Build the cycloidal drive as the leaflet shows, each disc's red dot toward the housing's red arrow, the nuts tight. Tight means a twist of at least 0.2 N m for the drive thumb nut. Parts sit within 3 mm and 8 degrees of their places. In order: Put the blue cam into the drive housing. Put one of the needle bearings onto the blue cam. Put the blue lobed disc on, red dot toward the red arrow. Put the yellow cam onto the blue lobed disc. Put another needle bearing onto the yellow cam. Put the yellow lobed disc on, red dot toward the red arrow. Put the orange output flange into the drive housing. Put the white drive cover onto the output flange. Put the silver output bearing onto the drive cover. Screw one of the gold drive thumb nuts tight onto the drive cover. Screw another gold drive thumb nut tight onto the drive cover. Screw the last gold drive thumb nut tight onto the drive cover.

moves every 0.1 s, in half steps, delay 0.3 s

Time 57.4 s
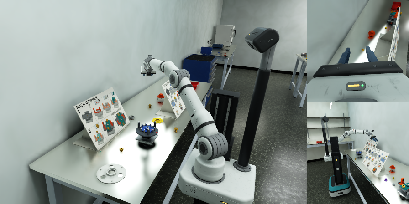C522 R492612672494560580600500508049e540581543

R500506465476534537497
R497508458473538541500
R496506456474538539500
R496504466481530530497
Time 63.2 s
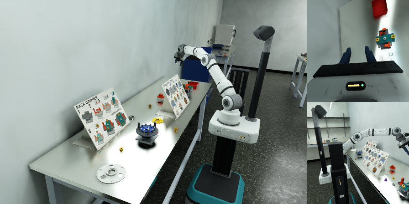C522 R566614813495577564586536463043e613579693

B473500500
B475500500
B478500500
B480500500
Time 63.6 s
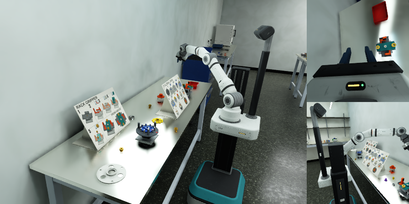C522 R572614825495577564586536463043e619579705

B483500500
B486500500
B488500500
B491500500
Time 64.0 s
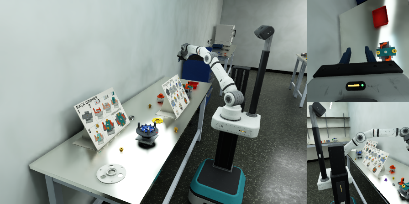C522 R576614834495577564586536463043e623579714

B494500500
B496500500
hold
hold
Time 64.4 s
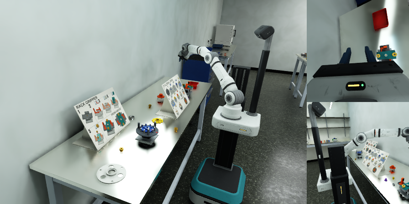C522 R578614838495577564586536463043e626579719

hold
hold
hold
R496506491497506505500
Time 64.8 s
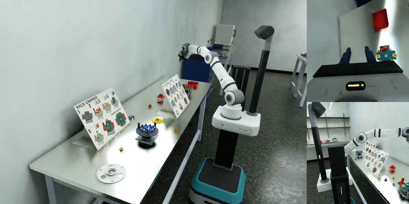C522 R578614838495577564586536463043e626579720

R492516479490516512500
R485528462484530523500
R480542447477542531500
R477548431472552534500
R478552423468560534500
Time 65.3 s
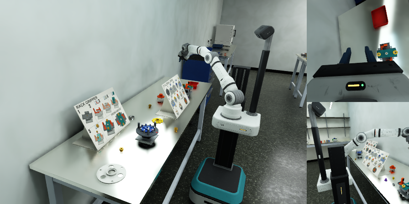C522 R578616836495578562582538458043e626579719

R479550418467564532500
R480548414467566530500
R484546411466568527500
R485542409467570520500
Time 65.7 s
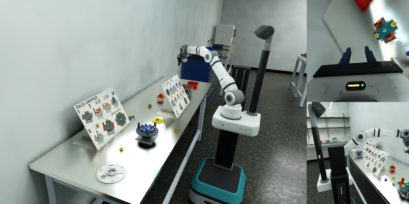C522 R573626823496588548550543425043e624576716

R487540407468572516500
R489538406468572512500
R492536410469570508500
R493538416472564505500
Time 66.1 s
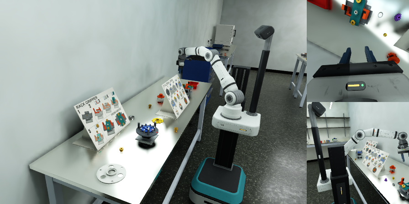C522 R569635804497596528498528404043e623572711

R496548432478552502500
R497560452484536499500
R498576476490520500500
R499588492
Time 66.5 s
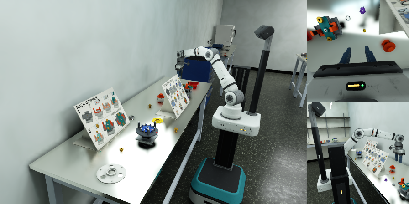C522 R567644785499600508449506414043e622570707

R502592498
R500590500
R500584500
R500576500
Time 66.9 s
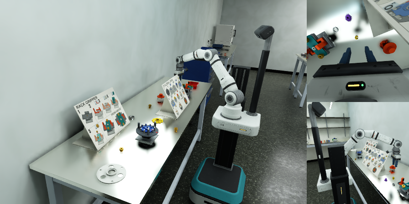C522 R567659779500600500435500424043e620572708

R500554500
R500534500
R500516500
hold
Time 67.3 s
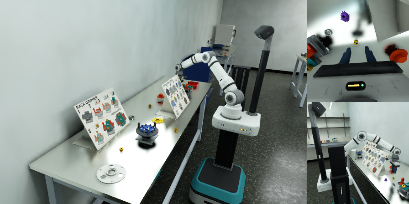C522 R567677778500600500435500424043e617577712

hold
hold
R503514504500500500497
R505532507500500498496
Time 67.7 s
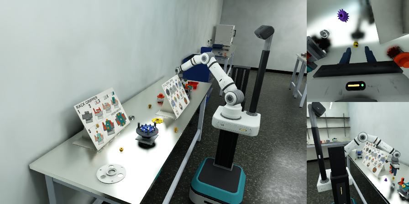C522 R567682779500600500435500424043e616579713

R506546509
R503548508
R503538504
R502526500
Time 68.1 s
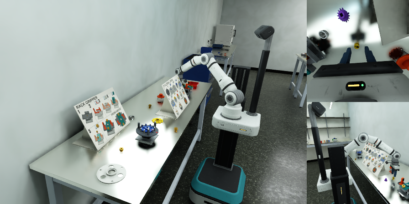C522 R568686780500600500435500424039e616580715

R500512500
hold
hold
R500500498500500500461
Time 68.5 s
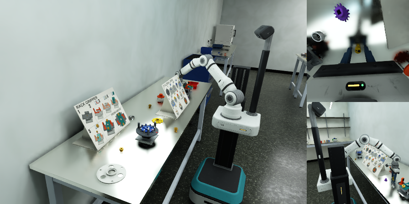C522 R568694780501600500435500424039e615584717

hold
hold
hold
hold
hold
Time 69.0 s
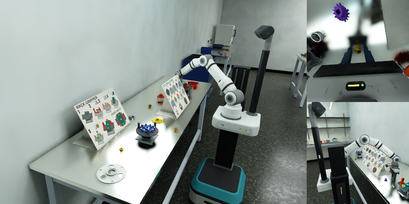C522 R568694780501600500435500424032e614585717

hold
hold
R500492500
R500482500
R500462500
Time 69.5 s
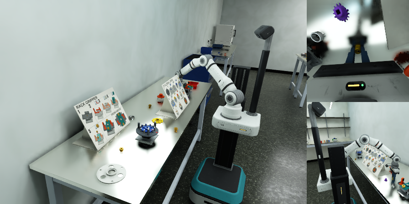C522 R568694780501600500435500424018e614585717

R500442500
R500420500
R500408500
R500400500
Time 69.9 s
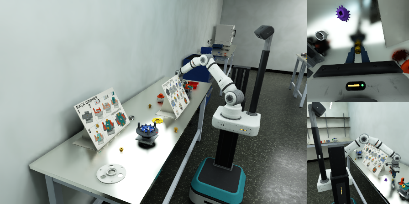C522 R568688780500600500435500424018e615583716

R500400500
R500398498
R500400498
R497402496
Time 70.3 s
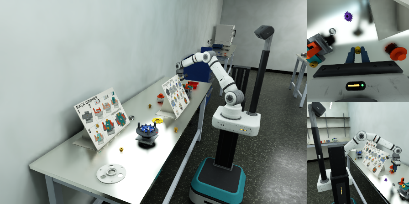C522 R568669780500600500435500424018e619576712

R491410494500496500500
R472430481500484500500
R451452464500470500500
R427478446500456500500
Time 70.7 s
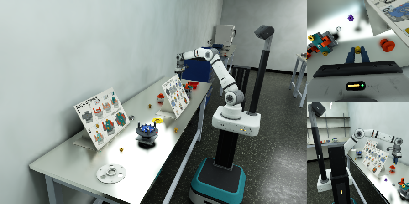C522 R567648780500600500435500424018e622570707

R410496431500446500500
R402508420500442500500
R403510416500440500500
R407512411500440500500
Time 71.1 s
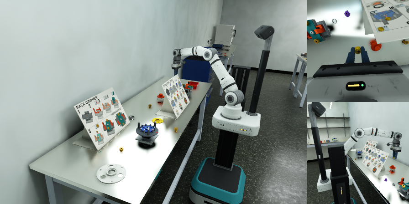C522 R555639771500600500456500410018e618569703

R410512407500440500500
R415510404500440500500
R421510401498440500500
R424512396498440500500
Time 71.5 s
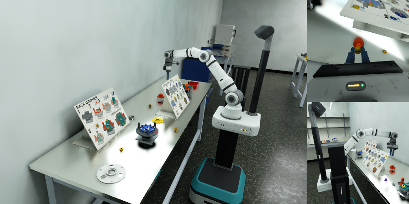C522 R535641753501600501499501400018e609572697

R428512393500440500500
R433510390500440500500
R437510390500442500500
R443512386498442500500
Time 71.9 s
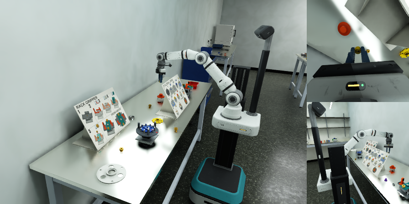C522 R518644732501600500543500410018e600575688

R448512381498442500500
R452510381500442500500
R456510380500442500500
R462512379498442500500
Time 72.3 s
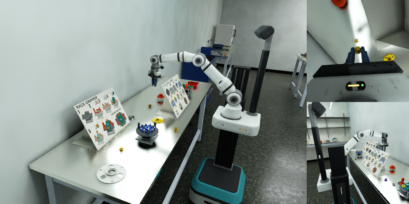C522 R504646708501600500577500436018e592577678

R467512376498442500500
R473512375500442500500
R477512374500442500500
R483510373500444500500
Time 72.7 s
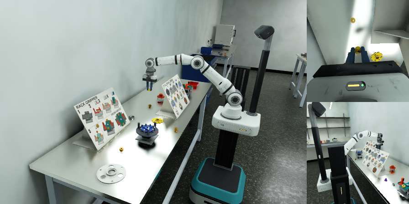C522 R495649682500600500597500475018e587580667

R489510372498444500500
R493512371498444500500
R497512372500442500500
R503512373500442500500
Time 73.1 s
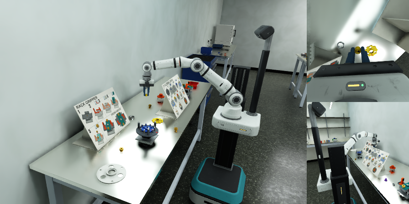C522 R490651655500600501599499517018e583583655

R509512372500444500500
R513512374498444500500
R517512373498444500500
R524512374500444500500
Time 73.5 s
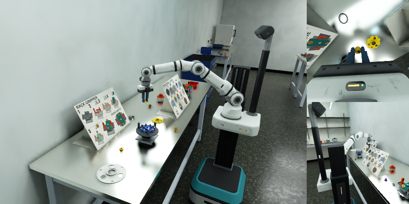C522 R490654628500600501583499556018e582585642

R528512375500444500500
R534512376500444500500
R537512381500446500500
R531516393500452500500
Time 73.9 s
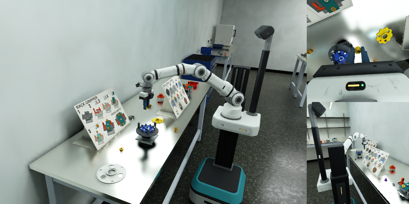C522 R494656601500600501552499585018e583588629

R518524411498458498500
R497534440498470498500
R481536465500484500500
R479532486500494500500
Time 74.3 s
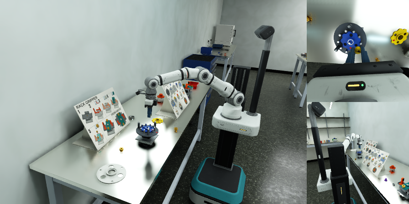C522 R500660577499600501517499599018e585591616

R481524497
hold
R496502503
hold
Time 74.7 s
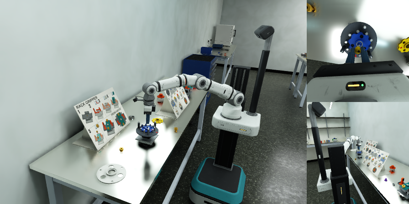C522 R497667570500600501506499600018e581603611

hold
R502508500500496500500
R506516499500492500500
R504518499
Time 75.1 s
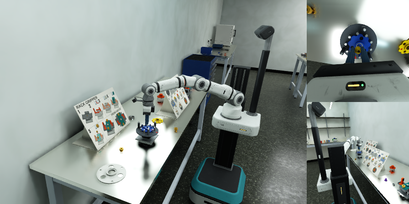C522 R496667570500600500506500600018e580605611

R502520500
R500522500
R500522500
R500522500
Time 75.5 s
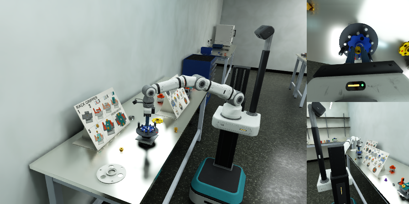C522 R497670570500600500503500600018e580604611

R498528500
R498512500
hold
hold
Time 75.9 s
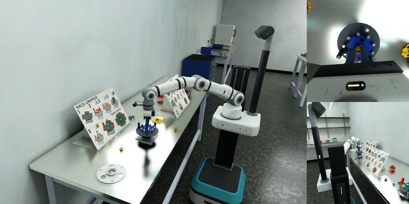C522 R497675570500600501503499600018e580605611

R498502500
R500500500500500500514
hold
hold
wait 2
